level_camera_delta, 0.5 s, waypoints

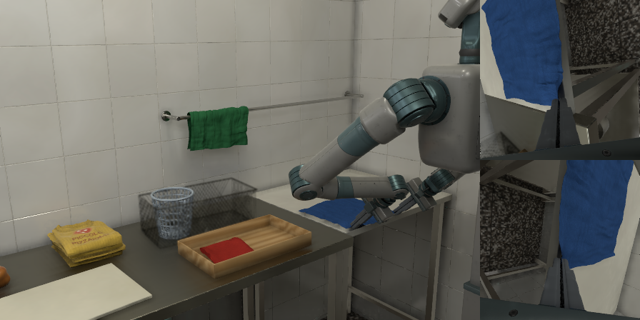R 646 692 1870, -42 70 58, -41 -71 57, 2. L 429 682 1708, -39 74 55, 43 67 -60, 2. Base. Camera 710, -1 24 97, 100 2 0

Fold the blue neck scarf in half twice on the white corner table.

R502505497500500500498 L503504496500500500498 B500500500
